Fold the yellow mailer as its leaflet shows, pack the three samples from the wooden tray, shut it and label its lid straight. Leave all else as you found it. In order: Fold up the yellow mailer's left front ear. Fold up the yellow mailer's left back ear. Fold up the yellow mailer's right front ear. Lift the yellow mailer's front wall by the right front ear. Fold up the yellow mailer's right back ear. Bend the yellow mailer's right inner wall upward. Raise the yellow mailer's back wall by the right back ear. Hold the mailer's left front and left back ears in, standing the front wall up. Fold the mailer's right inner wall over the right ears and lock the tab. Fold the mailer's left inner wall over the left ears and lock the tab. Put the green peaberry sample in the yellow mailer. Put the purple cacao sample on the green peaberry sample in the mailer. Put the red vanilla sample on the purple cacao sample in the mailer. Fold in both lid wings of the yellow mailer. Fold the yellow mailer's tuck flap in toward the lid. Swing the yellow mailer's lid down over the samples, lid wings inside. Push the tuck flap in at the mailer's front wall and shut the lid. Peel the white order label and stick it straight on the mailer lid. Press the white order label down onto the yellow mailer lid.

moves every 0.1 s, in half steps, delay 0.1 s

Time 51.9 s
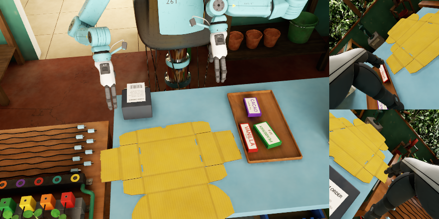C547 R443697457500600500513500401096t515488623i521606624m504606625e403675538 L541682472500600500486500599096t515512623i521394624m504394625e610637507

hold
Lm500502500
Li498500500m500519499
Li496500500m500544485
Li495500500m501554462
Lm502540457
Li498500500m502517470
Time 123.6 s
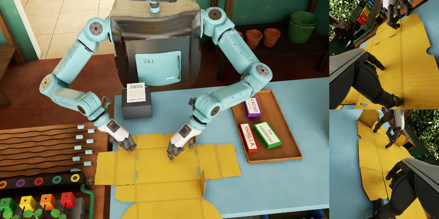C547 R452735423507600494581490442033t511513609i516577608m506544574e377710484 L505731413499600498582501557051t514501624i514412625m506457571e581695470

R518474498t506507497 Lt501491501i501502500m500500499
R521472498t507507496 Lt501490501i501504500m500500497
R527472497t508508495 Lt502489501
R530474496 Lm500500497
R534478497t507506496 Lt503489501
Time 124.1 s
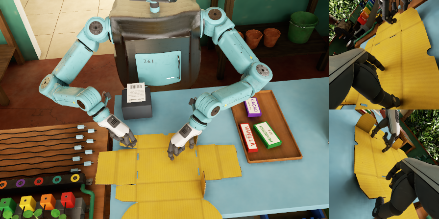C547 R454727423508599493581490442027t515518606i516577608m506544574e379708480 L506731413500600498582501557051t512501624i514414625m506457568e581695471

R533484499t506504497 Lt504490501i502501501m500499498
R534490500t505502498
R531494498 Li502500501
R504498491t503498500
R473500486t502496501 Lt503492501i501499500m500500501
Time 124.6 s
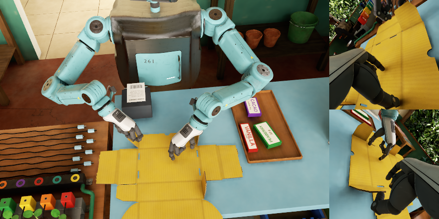C547 R459722423508599494581490443023t520522604i516577608m506544574e382707476 L506731413499600498582502557051t512501624i514414625m506456566e582695471

R470498486t500495501 Lt503493501i501499500m500501502
R484498491t496496502 Lt503494501i501498500m500501503
hold
Lt503494501i501497501m500500503
Rt498499500 Lt503495501
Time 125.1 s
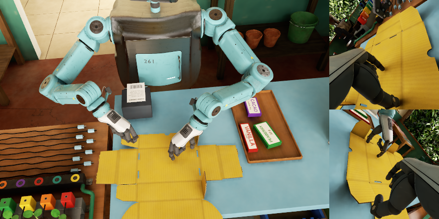C547 R455721422509599494581489442028t517517607i516577608m506544574e380706478 L506731413499600498582501557051t512501624i514414625m506457570e581695471

Re493490500 Lm500500502
Re481470496
Re472454495 Lm500500501
Re473450496 Lm500500501
Re475448497 Lm500500501
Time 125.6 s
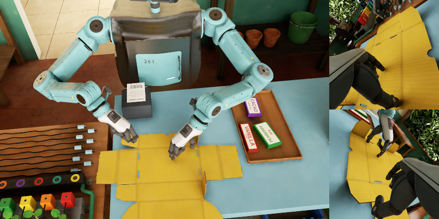C547 R455721422508599494581490442029t516517607i516577608m506544574e375698477 L506731413499600498582502557051t512501624i514415626m506457572e582695471

Re480450498
Re482452497 Lm500500501
Re487460498 Lt503494501
Lt504491501i502499500m500500499
Lt504492501i502498500m500500497
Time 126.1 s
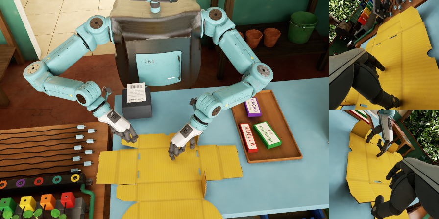C547 R455721422508599494581489442029t516517607i516577608m506544574e371687476 L506731413499600498582502557051t512501624i514414625m506457573e582695471

Lt503493501
Lt503494501i501497500m500500499
hold
R498506496 Lm500500501
R487530498500502500500 Lt503495501
R474556501500504500500 Lm500500501
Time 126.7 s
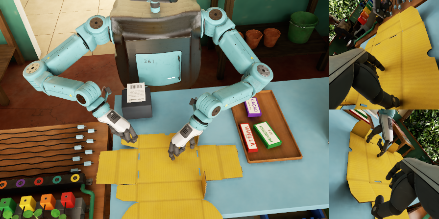C547 R454723422509599493580489442029t516517607i516577608m506544574e370688477 L506731413499600498582501557051t512501624i514414625m506457571e581695470

R480568500 Li501496501m500500501
R497564498 Lm500500501
R522542496 Lt503493501i501497501m500500501
R540514496 Lt504491501i502500500m500500499
R541480497498502496500 Lt504490501i502501500m500500497
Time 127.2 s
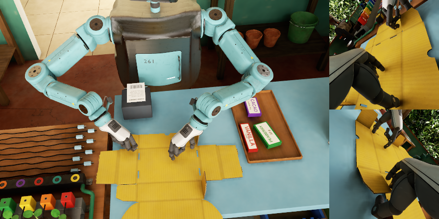C547 R455735423508599493580489441029t516517607i516577608m506544574e371693478 L506731413499600498582502557051t512501624i514414625m506457572e582695471

R537452497494506491500e509488484 Lt504491501i502500500
R541444497491506489500 Lt503492501i501499501
R552454496489506487500 Lt503493501i501498501
R564472496490506486500 Lt503494501
R568488497492506487500 Li501497500m500500501
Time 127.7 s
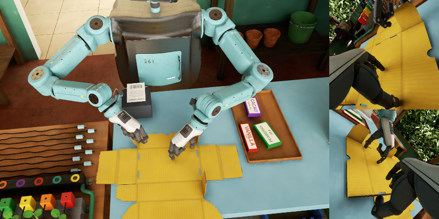C547 R469723423518597485575477438029t516516607i516577608m506544574e376693473 L506731413499600498582502557051t512501624i514414625m506457569e582695471

R568512497495504494500t501500500 Lm500500502
R566534498497502498500
R553552498 Lt503495501i501496500m500500502
R538560498
R522544496
